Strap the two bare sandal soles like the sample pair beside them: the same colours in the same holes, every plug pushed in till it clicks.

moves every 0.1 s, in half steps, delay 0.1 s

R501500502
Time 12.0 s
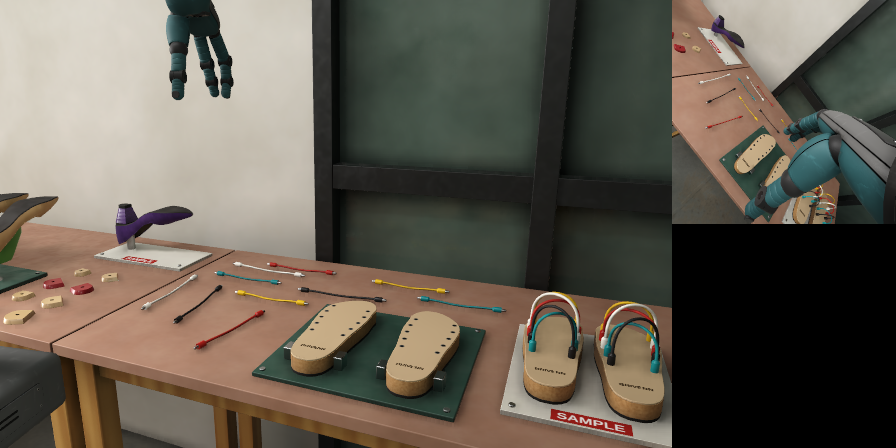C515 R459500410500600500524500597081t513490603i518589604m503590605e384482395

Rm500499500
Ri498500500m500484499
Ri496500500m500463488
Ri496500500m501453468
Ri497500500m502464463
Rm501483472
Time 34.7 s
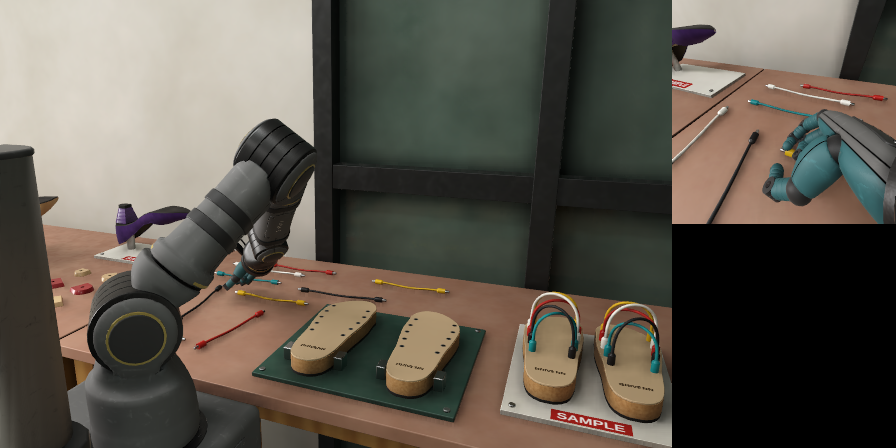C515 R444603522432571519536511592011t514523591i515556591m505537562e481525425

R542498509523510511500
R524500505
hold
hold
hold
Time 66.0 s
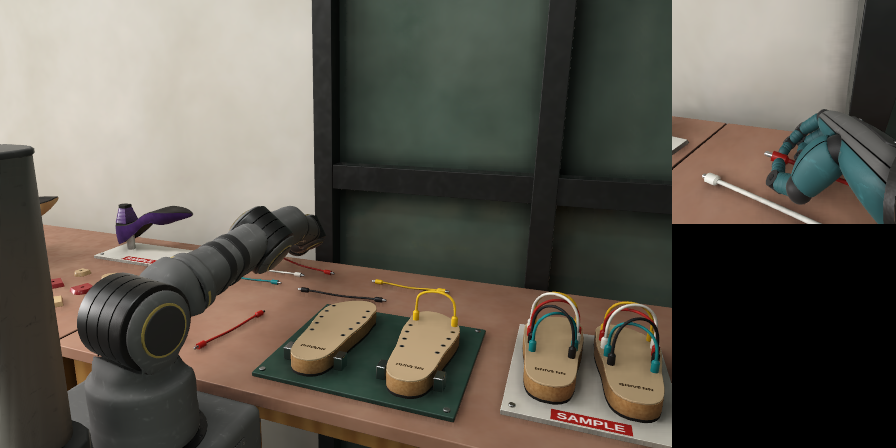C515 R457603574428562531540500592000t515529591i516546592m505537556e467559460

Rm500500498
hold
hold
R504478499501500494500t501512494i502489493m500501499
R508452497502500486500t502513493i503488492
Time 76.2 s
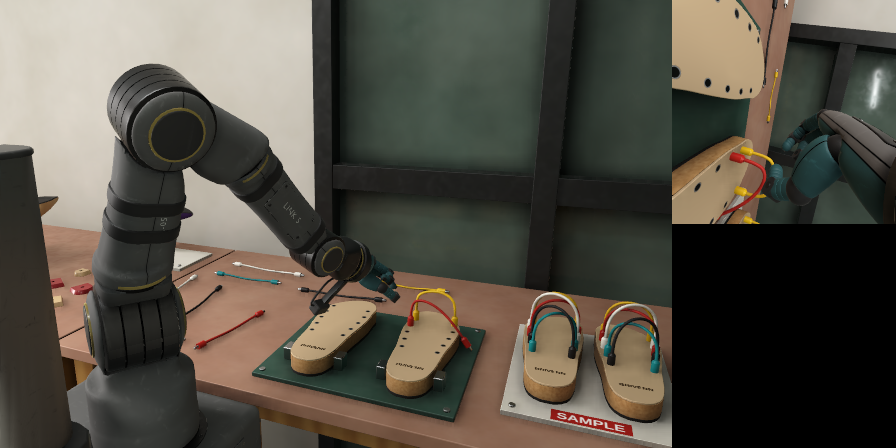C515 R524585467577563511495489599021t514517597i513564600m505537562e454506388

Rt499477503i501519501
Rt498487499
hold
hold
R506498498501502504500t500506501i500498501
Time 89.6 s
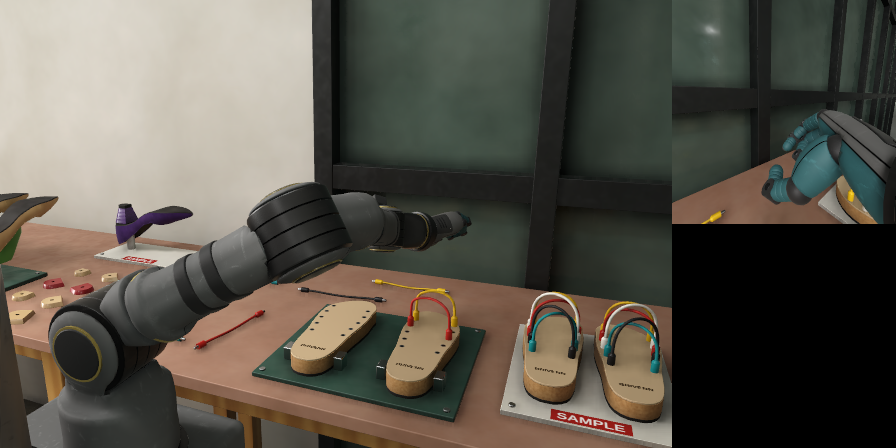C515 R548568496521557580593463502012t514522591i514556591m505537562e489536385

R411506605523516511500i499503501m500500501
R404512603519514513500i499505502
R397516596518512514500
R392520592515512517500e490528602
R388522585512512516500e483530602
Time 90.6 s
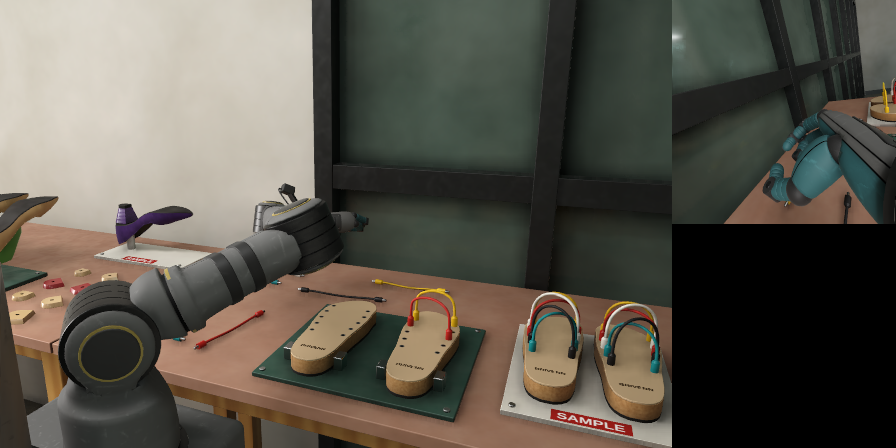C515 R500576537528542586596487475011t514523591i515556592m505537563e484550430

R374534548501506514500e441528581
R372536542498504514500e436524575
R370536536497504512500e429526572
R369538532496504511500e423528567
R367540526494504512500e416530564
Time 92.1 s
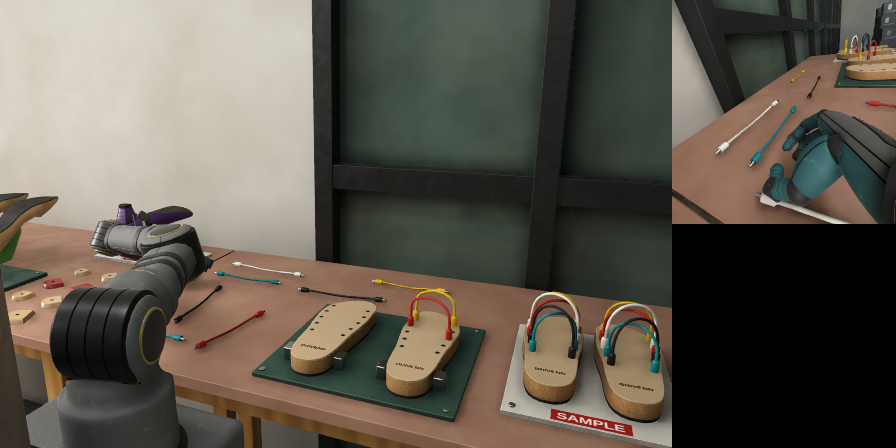C515 R416602547525561575595500468011t514523591i515556592m505537563e427567459

R482506496
hold
hold
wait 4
R503498498
hold
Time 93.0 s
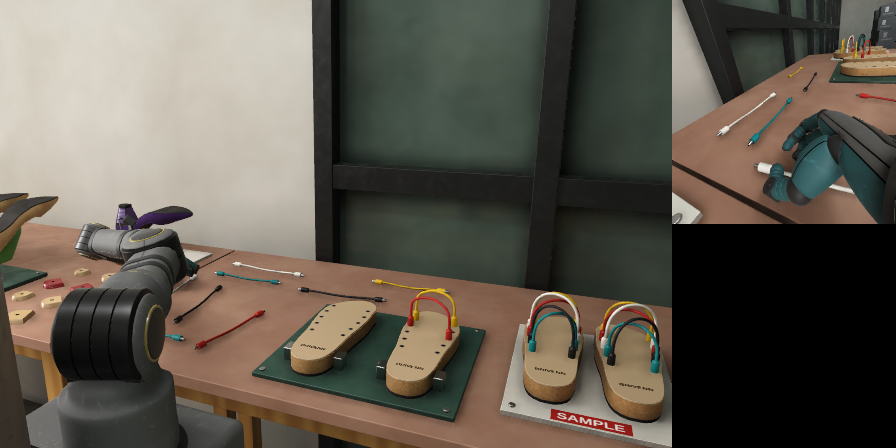C515 R412604546525562575595500468011t514523591i515556592m505537563e425567459

hold
hold
R508510514500498500500
R510522527
R514530532
R511532529t500503500i500497500
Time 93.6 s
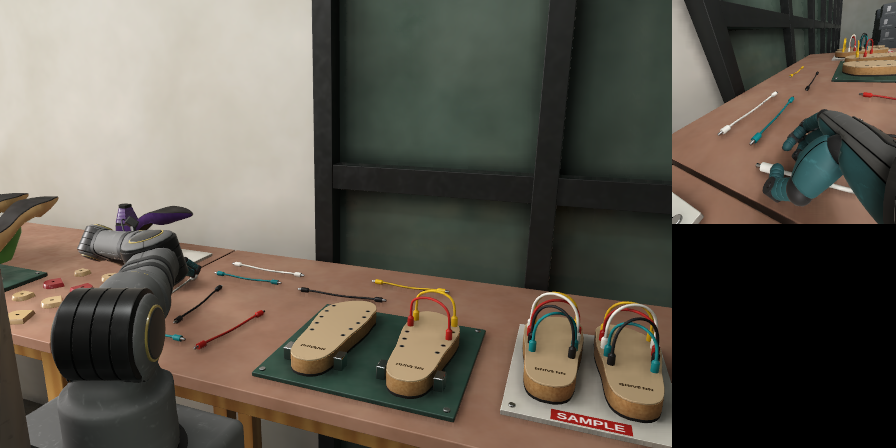C515 R413605548525562575595500469011t514523591i515556592m505537563e424568459

R509528518t501505500i501495500
R506524511
R504514505i500495500
Ri500495500
Rt500501500i500495500
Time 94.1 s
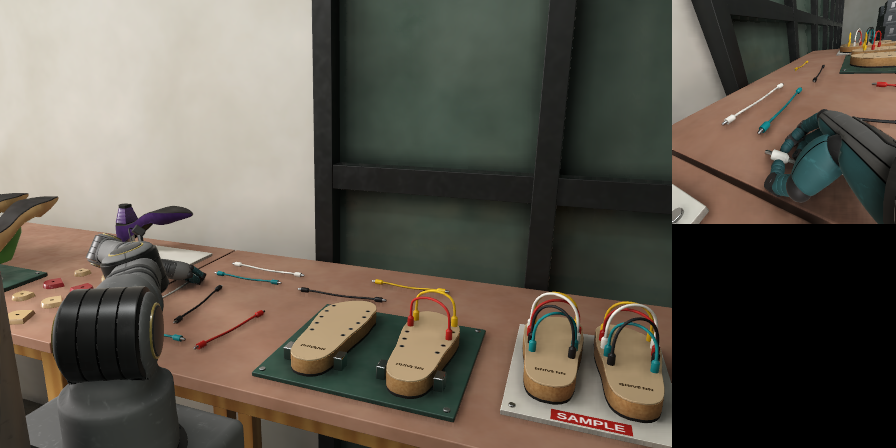C515 R414611552525562575595500469004t515527591i515551592m505536562e417573457

Rt500502500i500499500
Rt501506497i502492496m500500499
Rt501514492i503485490m500500498
Rt503520487i505480485m500500497
R500502500i504481486
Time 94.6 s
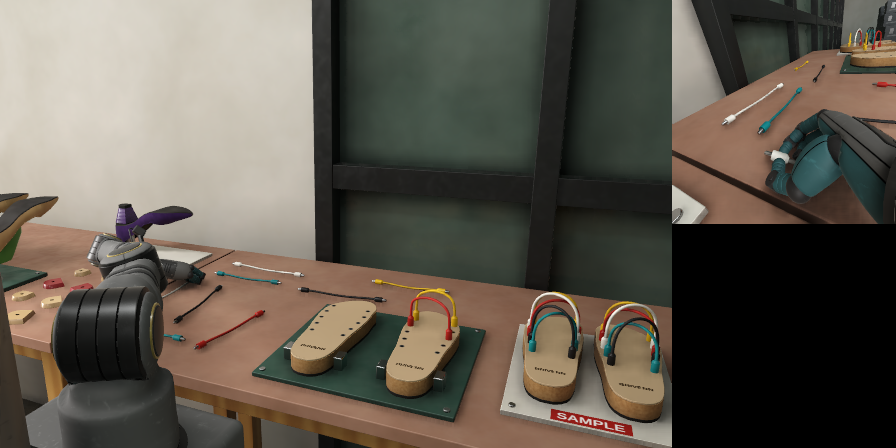C515 R414611552525562575595500469000t515529590i516547591m505537561e416573457

R500486500m500500497
R500468500
R502452499t502519488i504482487m500500497
R502448499t501515491i503485490m500500497
R502464499t501510495i502488494
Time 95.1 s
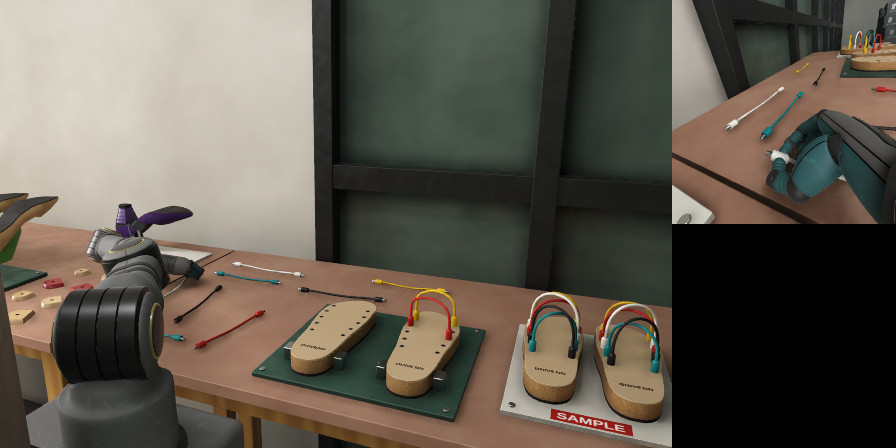C515 R414607552525562575595500469000t515529590i515547592m505537557e418571458

R502480499i502489494m500500498
Rm500500498
hold
hold
hold
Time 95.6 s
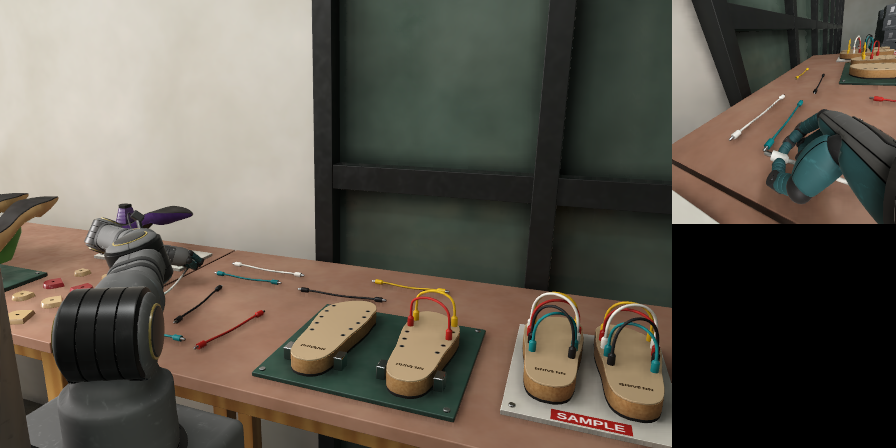C515 R414602552525562575595500469000t515529591i516547592m505537554e419568458

R500478497495494494500
R498454491491488487500t501513493i502487492m500501499
R501418484483480477500i503486491e546456506
R503396478479474471500t502513492e558440502
R519388466476472468500e579432496
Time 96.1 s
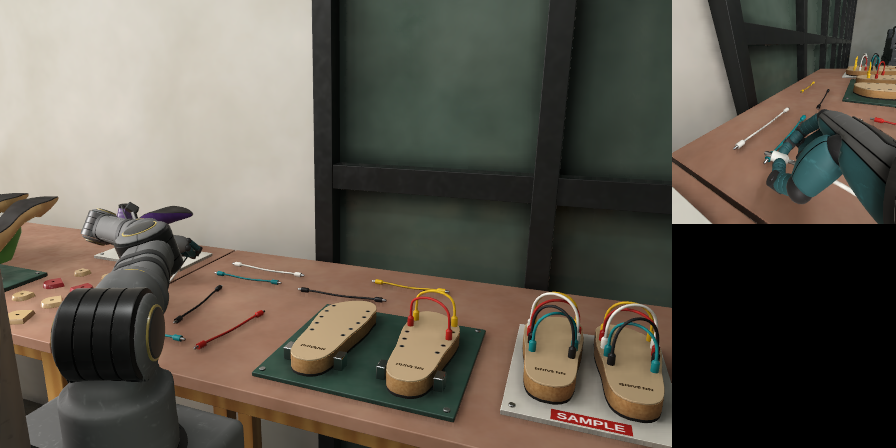C515 R414593551524564573597489477001t514529591i515546592m505538552e423564459

R540394456476472468500t503516491i504484489
R564410445477474469500t502519489i504482487
R579424439477474469500t503521486i505480484
R590446434476472468500t503523484i505478482e615412440
R597466429475472466500t504525481i506477479e611418425
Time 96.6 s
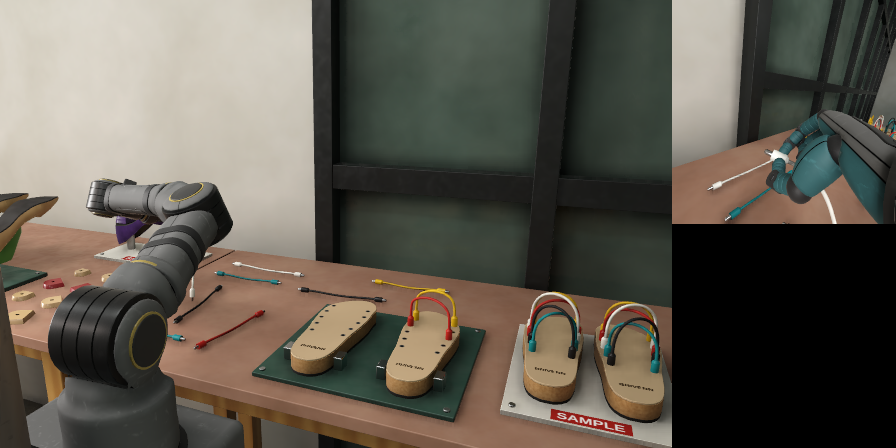C515 R427572539526570566592462504000t515529591i516546592m505538552e450544453

R601482425473470467500t504526480i506476478e606426414
R602490422473470467500e600440404
R602492422472470466500e589444392
R602492422474470465500e577448381
R602492422472470466500e565454370
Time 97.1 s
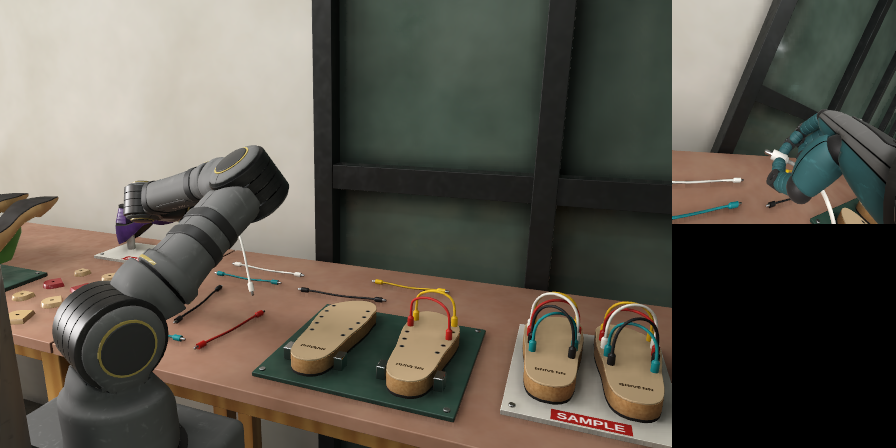C515 R449569522531575559575443533000t515530591i515546592m505538552e471530431

R603492421472470466500e554460361
R603492421474470465500e542470352
R605490423474470465500e532480347
R605490423474470465500e521492343
R605488423474470465500e509504344
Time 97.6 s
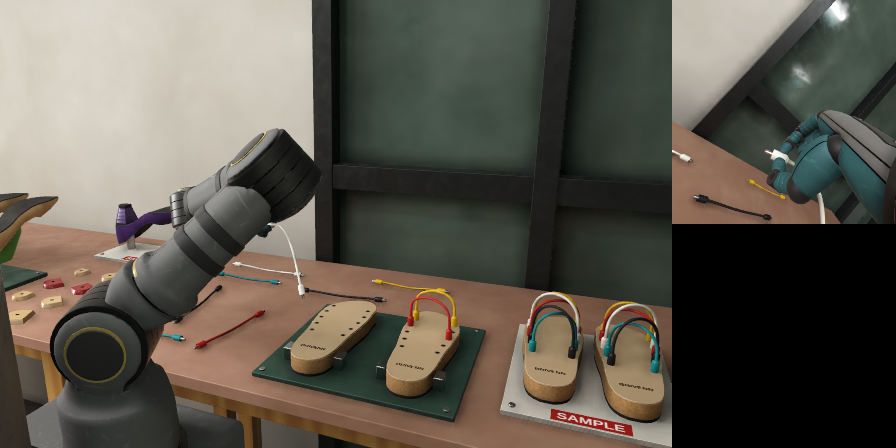C515 R470567507538576552550436558000t515530591i515546592m505538552e480524406

R605486423475470466500e494512348
R605486423475470466500e479516357
R605486423475472466500e464512370
R603488421475472466500e450506388
R602488422477474469500e442496411
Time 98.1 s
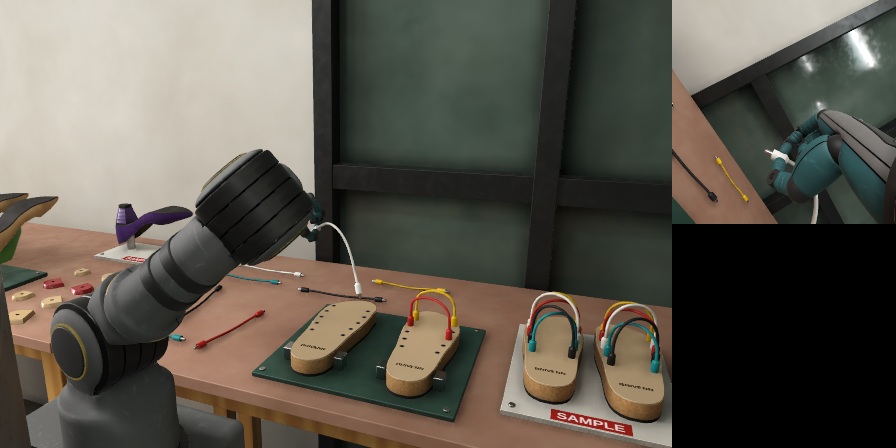C515 R493564490546575548518440578000t515530591i515546592m505538552e479526373

R603492424480476473500e440492432
R601506425484482482500e456500450
R598522428489488488500
R592538432490494490500
R581550441489498486500t503522484i505478481
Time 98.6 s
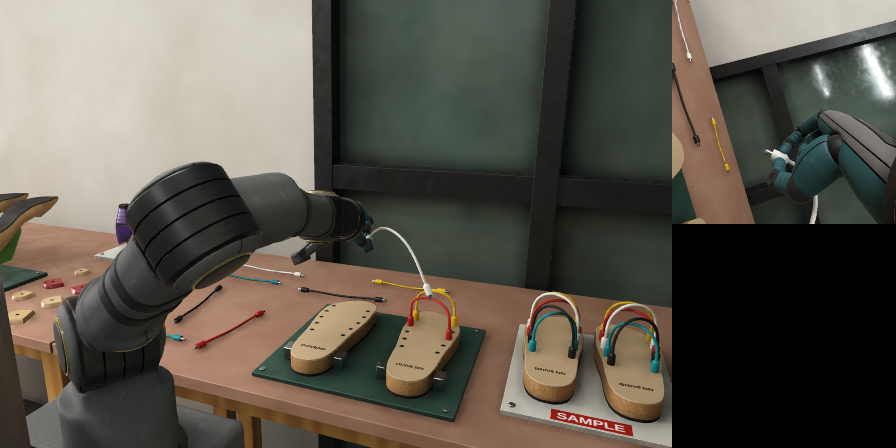C515 R517566472552572546495449586000t515530591i515546592m505538552e469528357

R561560455481500474500t503519487i505481484m500501499
R540570470472502461500t502515491i504484489m500501498
R526574481463502453500t501513493i503486491m500500499
R519576486459500448500t502515490i504484488
R516574488462500451500t502518488i504482486m500499501
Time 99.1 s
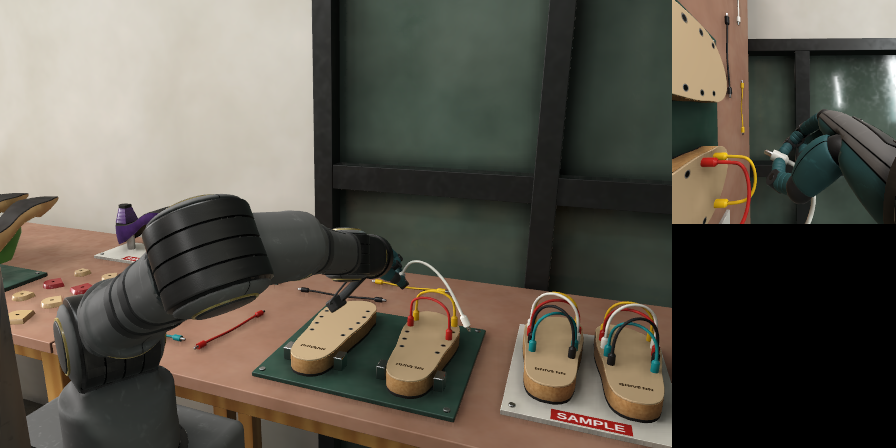C515 R527581465572562531484471594001t515529591i515546592m505538551e473532356

R514570489469500458500t503521486i505480484e531520515
R510558493480500473500t503523484i505478481m500500501e529526509
R505542496489500486500t502520487i504481485e522524503
R500524500t502516491i504484489m500501499e511514502
Rt501513493i503486491e504506502
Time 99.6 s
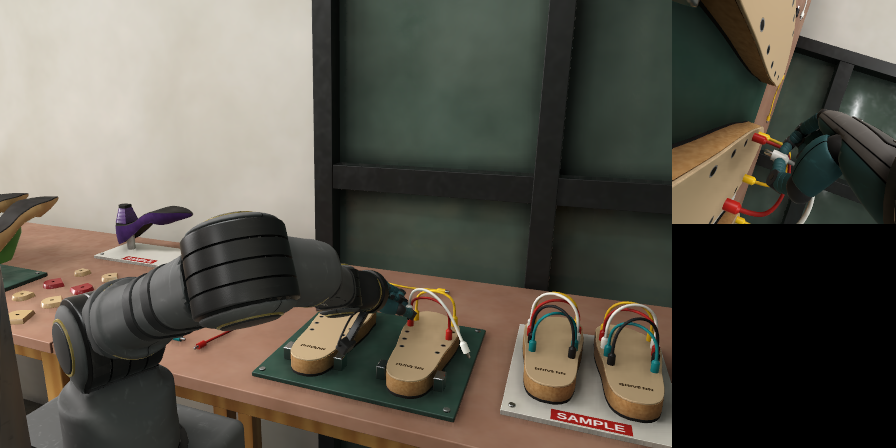C515 R530592463583550523479489597000t515529591i516546592m505538552e478536358

Rm500500501
Rm500499501
hold
hold
hold
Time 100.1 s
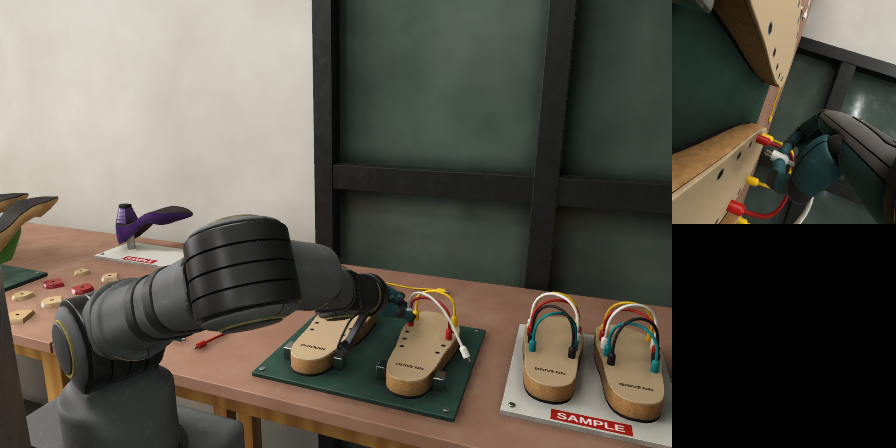C515 R530593463583550523479489597000t515529591i515546592m505538552e478537358

R500500503
hold
hold
hold
hold
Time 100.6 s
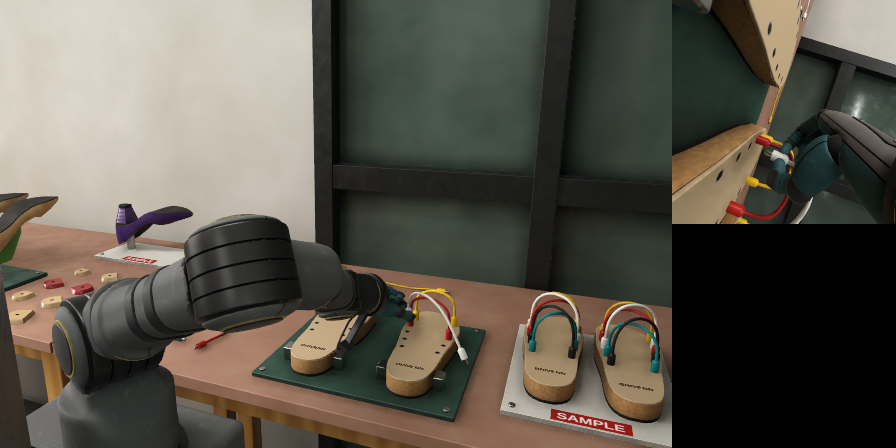C515 R530593463583550523479489597000t515529591i515546592m505538552e478537358

hold
hold
hold
hold
hold
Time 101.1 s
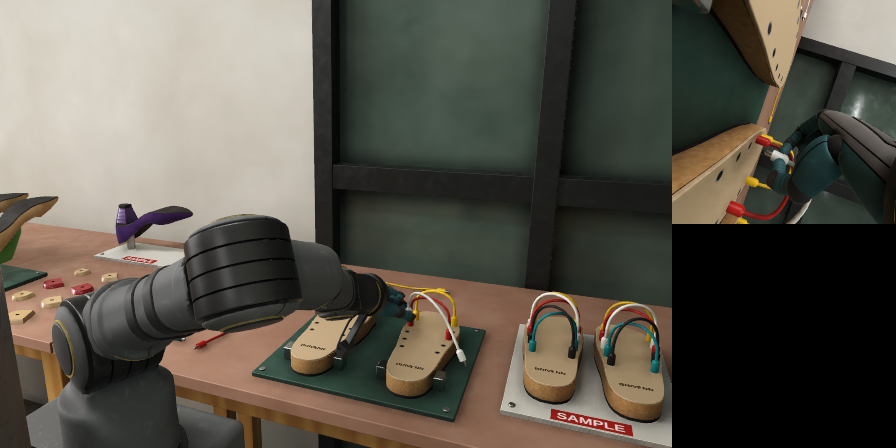C515 R530593463583550523479489597000t515529591i515546592m505538552e478537358

hold
R498508501494500499500
R498516501492500499500
R500522503489500498500
R500520503490500500500
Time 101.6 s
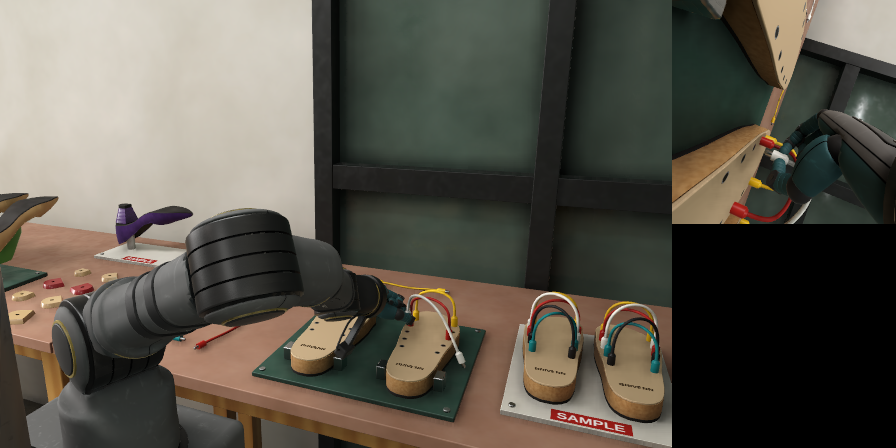C515 R529594463584550522479492598000t515529591i515546592m505538552e478536359

R500518503
R498516501
R500514500
R500512500
R500510500t503516491i504484489
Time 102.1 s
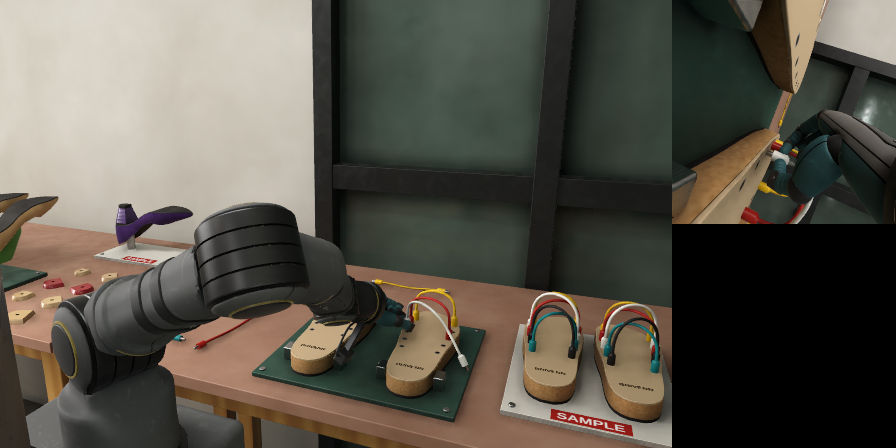C515 R529598463584551520479496598000t514529591i515546592m505538552e480535362

Rt503518489i504482486
Rt504521487i505480484
Rt505523484i506478481
Rt505525482i506477479
Rt506526480i507476477
R503508498t506526481
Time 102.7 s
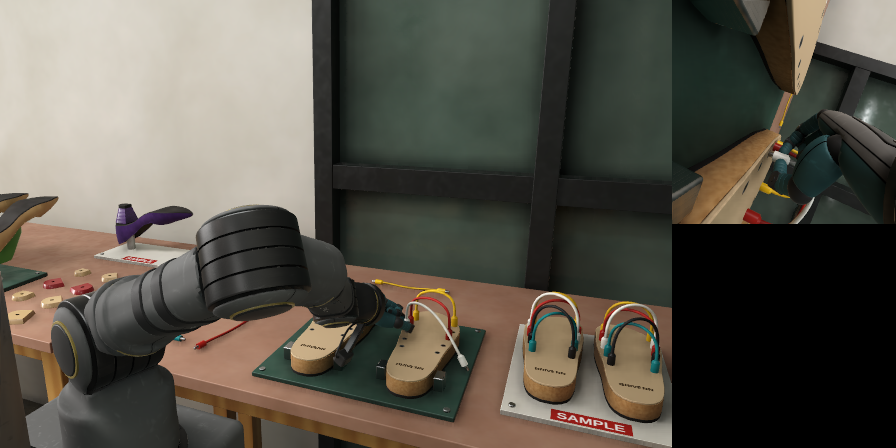C515 R529598463584551520479496598000t513529590i515546592m505538552e480536362

R505510496
R505514496
R505516496
R502518496e507518492
R502520496e508520494
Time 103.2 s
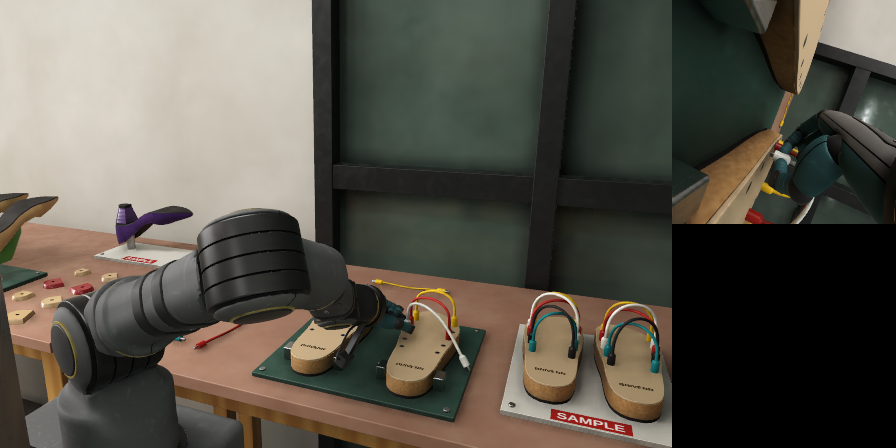C515 R529599463584551520479495598000t513530590i515547592m505538552e480537361

Re505514494
hold
hold
hold
hold
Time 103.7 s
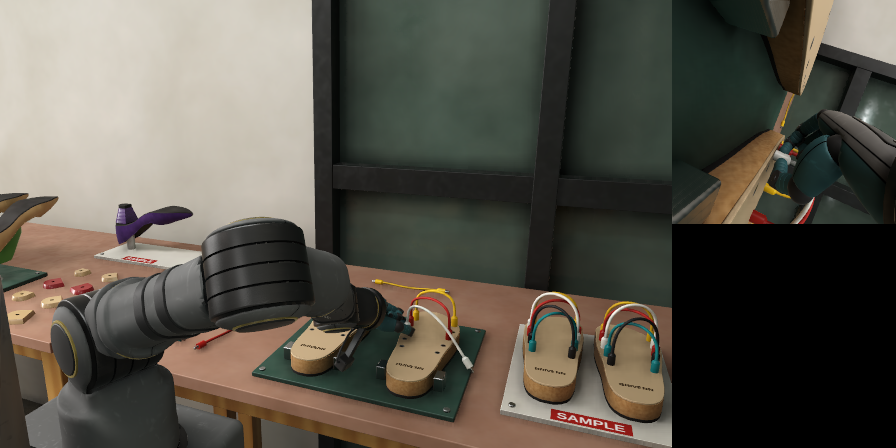C515 R529600463584551520479495598000t513530590i515547592m505538552e481538361

R502506499t503514492i503485491
R500502500t500499500i500499500
R500500500i500501500
R500498500t500498500i500502500
R492494499t500498500
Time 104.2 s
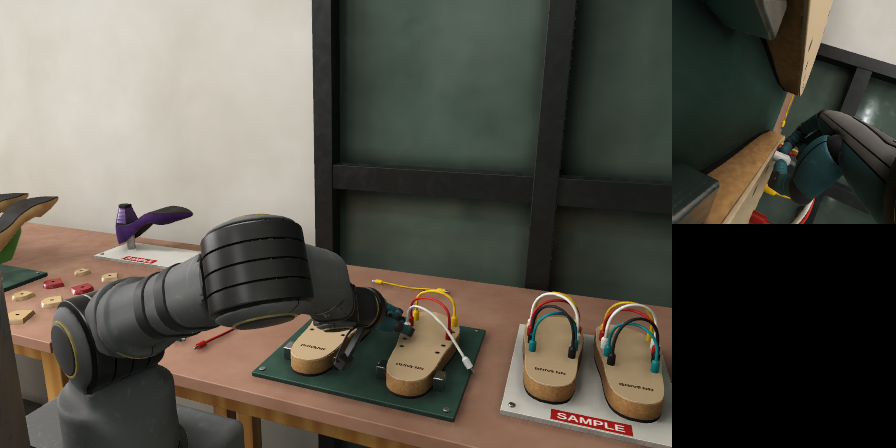C515 R529600463583551520479496598002t513529591i515548593m505538552e481537361

R483490497t501497500i500502500
R472478496500506503500t501494500i499508499m500499504
R466464495502512509500t501496500i499507499m500498506
R469448495503522518500t501498500i499504499m500498506e454430519
R479438498506530525500m500500505e441420531
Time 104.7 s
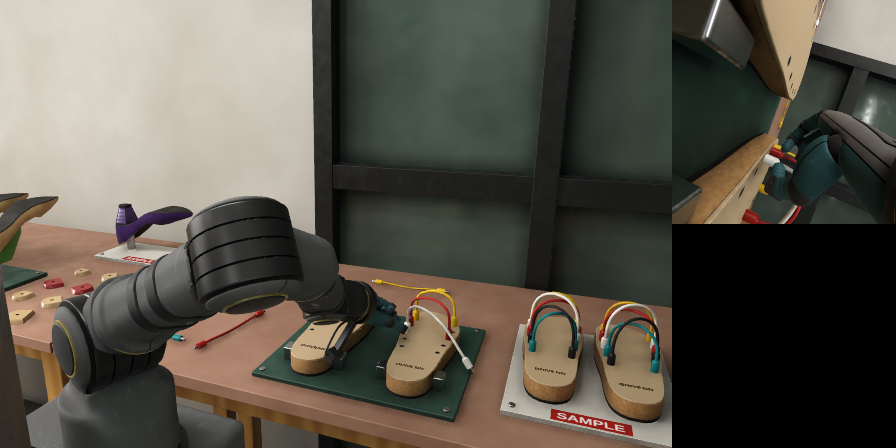C515 R524595462583554516484495599010t514523590i514556592m505536557e475529362

R488444501506530525500m500501504
R492456503505524521500m500501503
R495474504504514512500
Rm500500501
Rm500500501
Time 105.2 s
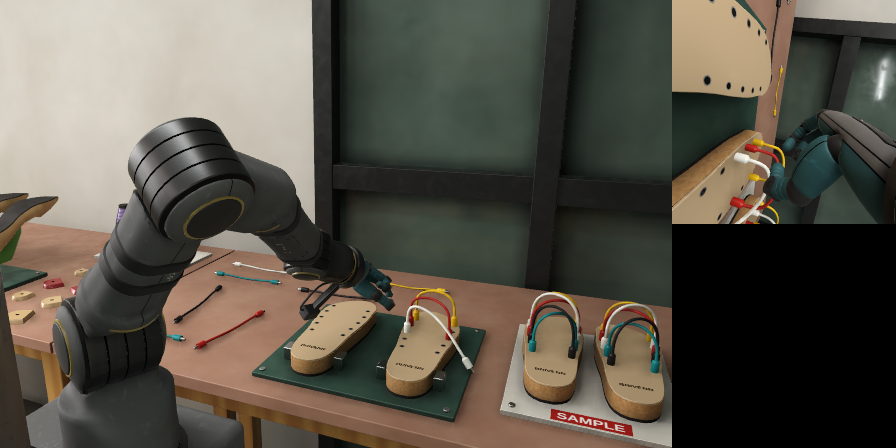C515 R522586461576565505502490599010t514523590i514556592m505537561e466518367

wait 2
Rt501500501i500501502
Rt501494507i499507508
Rt500482513i498520513
Rt500474512i499527510
Rt500472506i500524504
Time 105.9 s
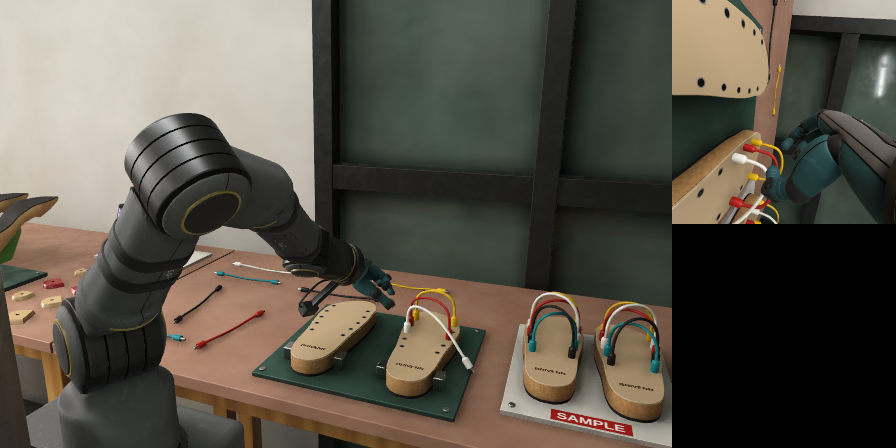C515 R521586461576565505503490599020t515517597i513564601m505536562e466518368

Rt498482501i501514499
Rt498491499
hold
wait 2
R506498495504500505500t500501500i500496501
R516494491510500510500t500506501i500489501
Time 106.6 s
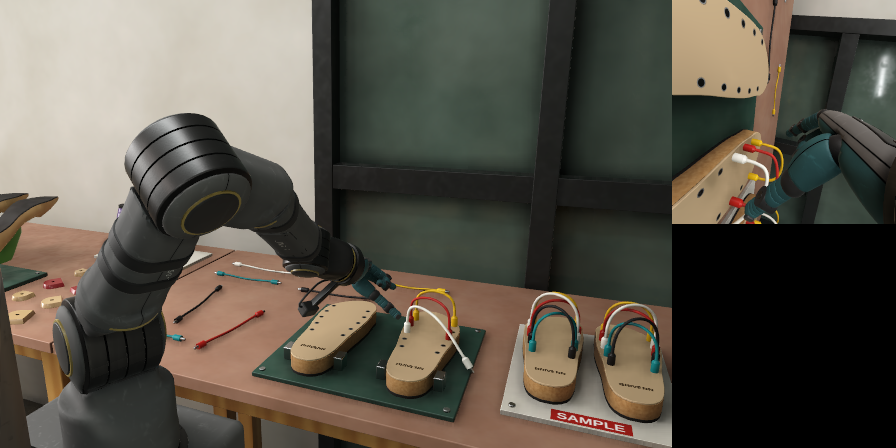C515 R521586461576565505503490599060t513490603i513589604m505536562e466518368

R525490484519500519500t500511501i500484501
R533486478523500525500t500515501i500486501
R538484474524500529500t499513500i499487500
R541484472521502532500t499511500i499488500
R543486474515504534500t500512500i500489500
